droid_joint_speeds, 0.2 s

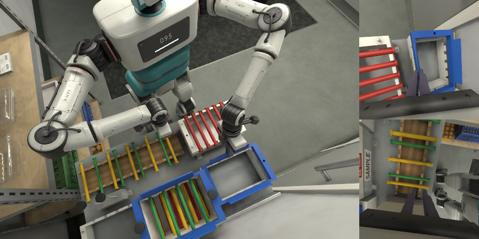R joints 101 44 -115 131 -96 72 9, 319 -161 108, 0 0 -100, -98 21 0, 24. L joints 105 9 -124 83 -89 52 -26, 565 17 119, 32 -7 -94, 92 -19 33, 5. Torso joints 382. Base. Camera 589 -220 912, -33 18 -93, 56 82 -4

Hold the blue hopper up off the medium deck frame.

[0.00, -0.01, 0.00, 0.00, 0.00, 0.00, 0.01, 0.82, 0.22, 0.40, -0.01, 0.43, -0.02, 0.02, -0.03, 1.00, 0.001, 0.000, 0.000, 0.00]
